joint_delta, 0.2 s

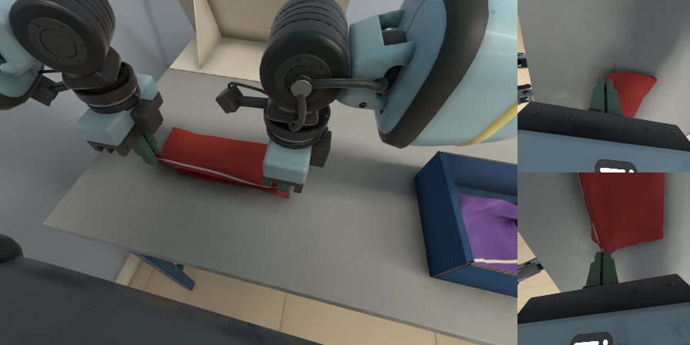R joints 134 10 -90 104 -84 89 4, 434 26 47, 2 0 -100, 100 0 2, 2. L joints 132 60 -88 127 95 -93 -23, 433 257 47, 2 0 -100, 100 1 2, 2. Torso joints 254. Base. Head 14 55. Camera 229 17 362, 56 14 -82, 24 -97 0

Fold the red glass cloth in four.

R515497509488506512492498 L513496514489511489495498 B500500500
